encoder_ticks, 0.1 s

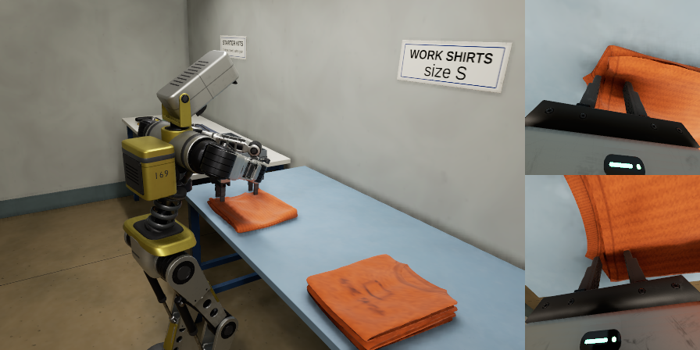R joints 65 -21 -87 62 -117 85 94, 350 202 32, 1 7 -100, -19 -98 -7, 40. L joints 74 29 -89 75 76 -81 -144, 518 168 32, 0 4 -100, -19 -98 -4, 40. Torso joints 415. Base. Camera -575 -1118 724, 63 70 -34, 75 -66 2
2782,1805,1055,2750,721,3018,3113,40,2892,2382,1031,2902,2917,1123,411,40,415,0,0,2048

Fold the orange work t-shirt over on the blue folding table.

2775,1804,1050,2743,717,3006,3109,40,2886,2379,1029,2893,2912,1130,405,40,415,0,0,2048
